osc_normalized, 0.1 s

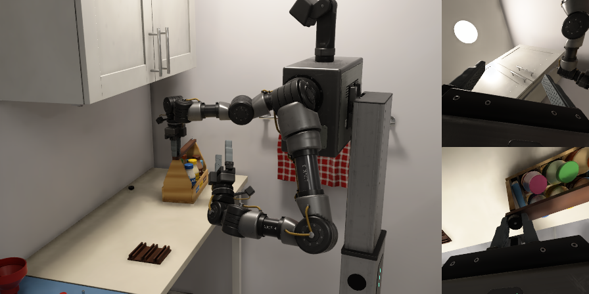R 698 -115 227, 1 -1 -100, 9 -100 1, 24. L 303 241 378, 26 -59 77, 56 -55 -62, 110. Base. Camera -344 1582 824, 42 -86 -28, -90 -44 -1

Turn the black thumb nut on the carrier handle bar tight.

[0.000, 0.000, 0.000, 0.000, 0.000, 0.000, 0.34, 0.000, 0.000, 0.000, 0.000, 0.000, 0.000, -1.00, 0.000, 0.000, 0.000]
